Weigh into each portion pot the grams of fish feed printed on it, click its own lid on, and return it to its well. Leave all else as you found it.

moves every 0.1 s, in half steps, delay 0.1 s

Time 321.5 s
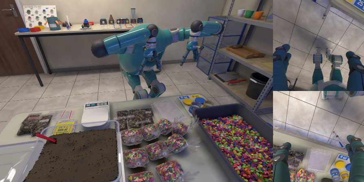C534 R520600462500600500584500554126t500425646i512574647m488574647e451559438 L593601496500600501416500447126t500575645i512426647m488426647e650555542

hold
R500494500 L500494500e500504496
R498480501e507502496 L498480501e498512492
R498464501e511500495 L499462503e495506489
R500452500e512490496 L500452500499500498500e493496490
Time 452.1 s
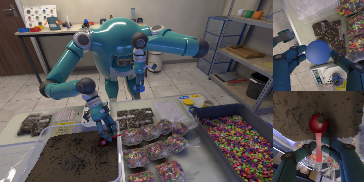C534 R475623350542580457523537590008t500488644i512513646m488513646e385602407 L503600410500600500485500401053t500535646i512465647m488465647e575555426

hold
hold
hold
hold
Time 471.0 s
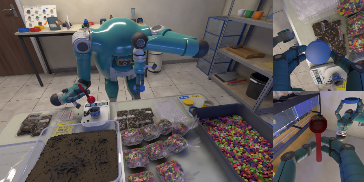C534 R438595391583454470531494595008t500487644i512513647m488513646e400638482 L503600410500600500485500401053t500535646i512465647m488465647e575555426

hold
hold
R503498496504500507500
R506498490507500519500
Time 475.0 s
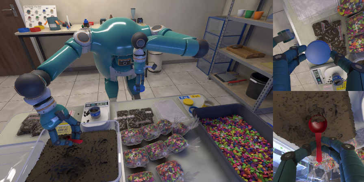C534 R444607334530595492536496593008t500487644i512513647m488513646e386581396 L503600410500600500485500401053t500535646i512465647m488465647e575555426

R500490500
hold
hold
hold
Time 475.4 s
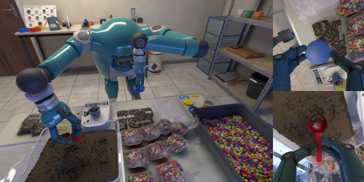C534 R445604334526596494536496593008t500487644i512513647m488513646e389578394 L503600410500600500485500401053t500535646i512465647m488465647e575555426

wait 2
R494498501497500490500
R488496504492502479500e459512521
R479492506487502464500
R473488509484502450500
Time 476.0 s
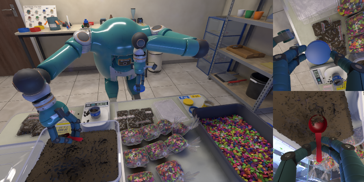C534 R444604334533594492536496593008t500487644i512513647m488513646e384580396 L503600410500600500485500401053t500535646i512465647m488465647e575555426

R468486512481502440500
R468486512478504437500
R468488512477504436500
R468490512479504435500
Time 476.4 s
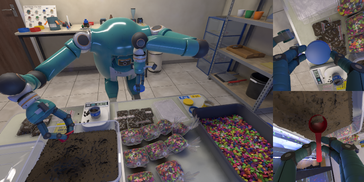C534 R438601336567571479536494593008t500487644i512513647m488513646e369591411 L503600410500600500485500401053t500535646i512465647m488465647e575555426

R467492510479504435500
R467492510479504437500
R470492511479504437500
R472494512478504437500
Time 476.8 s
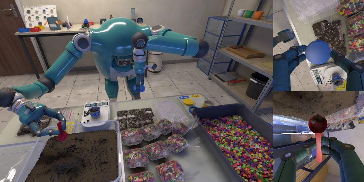C534 R432597338591528468535491593008t500487644i512513647m488513646e369609426 L503600410500600500485500401053t500535646i512465647m488465647e575555426

R476496510481504445500
R481496507485502456500
R490496503491500473500
R496496502496500487500
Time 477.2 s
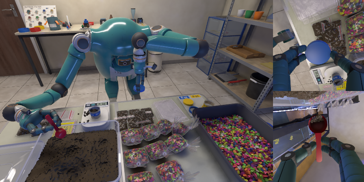C534 R426594340592485465534490593008t500487644i512513647m488513646e381622434 L503600410500600500485500401053t500535646i512465647m488465647e575555426

R501498502499500498500
R504500500501500506500
R509502496507500519500
R515504495512498532500
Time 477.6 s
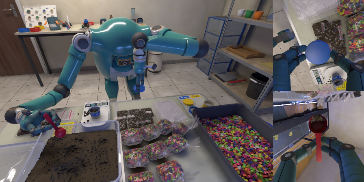C534 R426594340592481465534490594008t500487644i512513647m488513646e382623434 L503600410500600500485500401053t500535646i512465647m488465647e575555426

R521506492517496547500
R526506489520496557500
R530506489521498563500
R532508488521498565500
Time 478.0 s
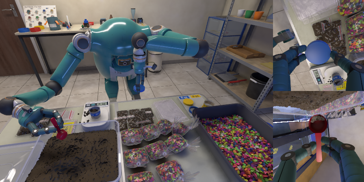C534 R430596339593515467535491593008t500487644i512513647m488513646e372614429 L503600410500600500485500401053t500535646i512465647m488465647e575555426

R532506488521498565500
R532508488522498563500
R532510488523498564500
R531510487523498564500
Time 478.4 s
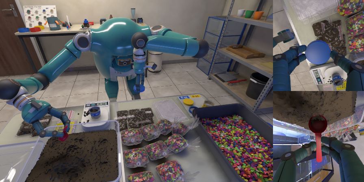C534 R437599337575561474537493593008t500487644i512513647m488513646e367595416 L503600410500600500485500401053t500535646i512465647m488465647e575555426

R530510487521498561500
R529512490519498555500
R525508492515498544500
R518504496510498529500
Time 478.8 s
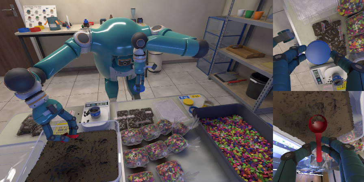C534 R442603335540591488538496592008t500487644i512513647m488513646e379580399 L503600410500600500485500401053t500535646i512465647m488465647e575555426

R508502498504498513500
R503502501502500504500
hold
hold
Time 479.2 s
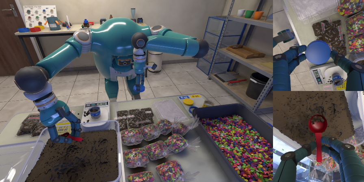C534 R444603334527596492538497593008t500487644i512513647m488513646e386576395 L503600410500600500485500401053t500535646i512465647m488465647e575555426

hold
hold
R505498515
R513498534501502497500
R520496562502506495500
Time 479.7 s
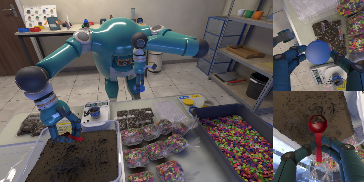C534 R445603335528596492538497593008t500487644i512513647m488513646e385576395 L503600410500600500485500401053t500535646i512465647m488465647e575555426

R526494583501508493500
R531492598501508493500e457506526
R534492604503508492500e459500525
R531494603504508489500e465508524
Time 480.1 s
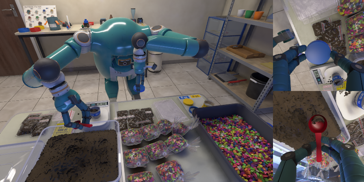C534 R450602352531595491542495590008t500487644i512513647m488513646e378580400 L503600410500600500485500401053t500535646i512465647m488465647e575555426

R528496596502506486500
R520500589498504483500
R510502578494502479500
R503502564489500474500
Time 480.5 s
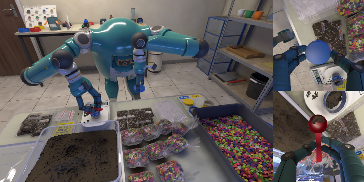C534 R456601372540591489546490588008t500487644i512513647m488513646e371582406 L503600410500600500485500401053t500535646i512465647m488465647e575555426

R496500551487498469500
R491496536485498461500
R484494521482498455500
R479494513479498453500
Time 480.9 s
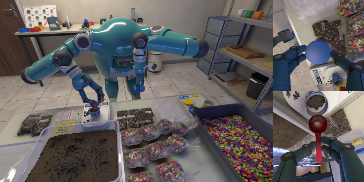C534 R456601384560578481544488589008t500487644i512513647m488513646e359589421 L503600410500600500485500401053t500535646i512465647m488465647e575555426

R477498512478498451500
R474502511479500450500
R474504511480500452500
R476506510479500454500e539580619
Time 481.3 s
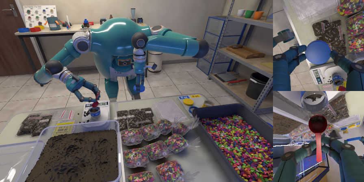C534 R452599386583547471539487591008t500487644i512513647m488513646e354607448 L503600410500600500485500401053t500535646i512465647m488465647e575555426

R478506509480500456500e555572605
R479506508483500462500e556558581
R484504508487500469500e564552560
R487504506489500474500
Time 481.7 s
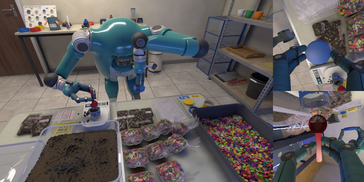C534 R447599388593514466535488593008t500487644i512513647m488513646e364621470 L503600410500600500485500401053t500535646i512465647m488465647e575555426

R489504505490500476500
R491504504492500484500
R496502504495500489500
hold
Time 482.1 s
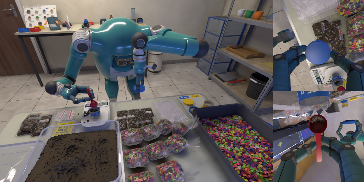C534 R444599389594495466534489594008t500487644i512513647m488513646e375629478 L503600410500600500485500401053t500535646i512465647m488465647e575555426

hold
R500500500
hold
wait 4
R496502502496500491500
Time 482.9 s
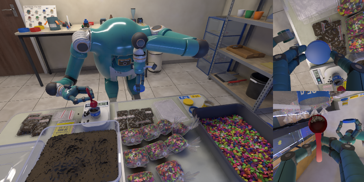C534 R444599389594493466533490594008t500487644i512513647m488513646e376629479 L503600410500600500485500401053t500535646i512465647m488465647e575555426

R491504504492500484500
R493502504494500487500
hold
hold
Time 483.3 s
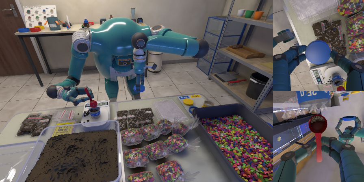C534 R443599389593484466533491594008t500487644i512513647m488513646e381631481 L503600410500600500485500401053t500535646i512465647m488465647e575555426

hold
R496504502499500494500
R493504504496500487500
hold
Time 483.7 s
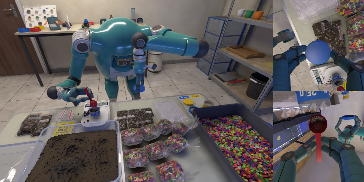C534 R442599390592481466532490594008t500487644i512513647m488513646e382632481 L503600410500600500485500401053t500535646i512465647m488465647e575555426

hold
hold
R496504502496498493500
R493506504494498487500
